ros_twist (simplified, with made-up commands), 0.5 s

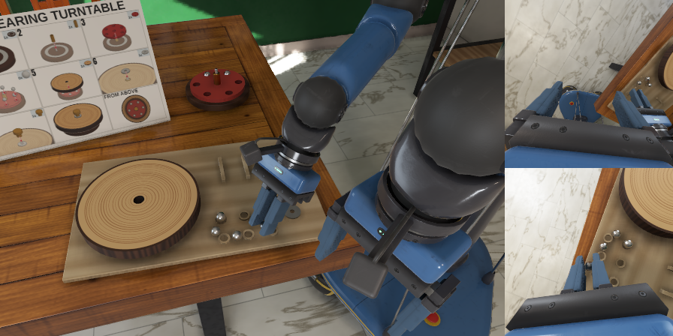R 533 -56 63, 48 6 -88, 12 -99 0, 17. L 554 159 211, 10 -9 -99, 9 -99 10, 94. Base. Camera 760 265 584, -38 -60 -70, -84 55 -1

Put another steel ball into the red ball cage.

right_twist: {linear: {x: -0.039, y: -0.203, z: 0.024}, angular: {x: 0.00, y: 0.00, z: -0.44}}
right_gripper: {position: 0.013}
left_twist: {linear: {x: 0.000, y: 0.000, z: 0.000}, angular: {x: 0.00, y: 0.00, z: 0.00}}
left_gripper: {position: 0.094}
cmd_vel: {linear: {x: 0.000, y: 0.000}, angular: {z: 0.000}}
